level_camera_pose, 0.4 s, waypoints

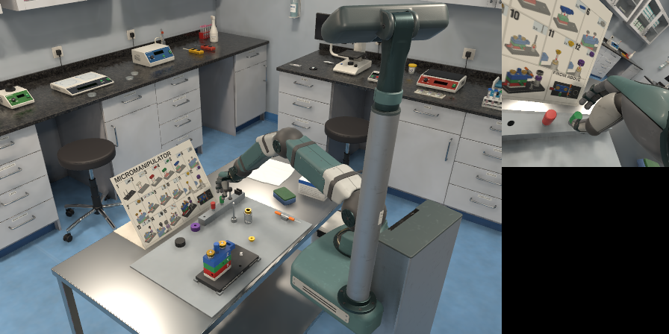R -124 1032 1614, -20 98 4, -35 -11 93, 32, tips 16 24 124, 24 70 125, 7 70 125. Base. Camera 1125, 0 49 87, 100 0 0
R469758653480598504465489593032t500500500i500500500m500500500 B500500500

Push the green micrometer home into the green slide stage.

R469763653480598505465489593032
